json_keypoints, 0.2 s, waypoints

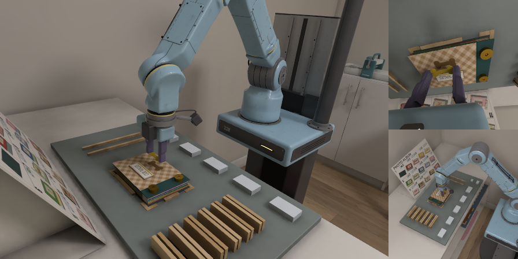R 579 87 77, 0 -1 -100, -1 100 -1, 42. Base. Camera 902 558 410, -61 -67 -41, -76 65 6
{"arm": {"points": [579.0, 88.0, 197.1, 578.9, 56.3, 77.2, 578.2, 118.3, 76.9]}, "base": [0.0, 0.0, 0.000]}

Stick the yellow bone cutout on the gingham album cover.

{"arm": {"points": [579.9, 89.8, 183.7, 580.1, 60.0, 63.8, 579.4, 118.6, 63.6]}, "base": [0.1, 0.3, 0.000]}
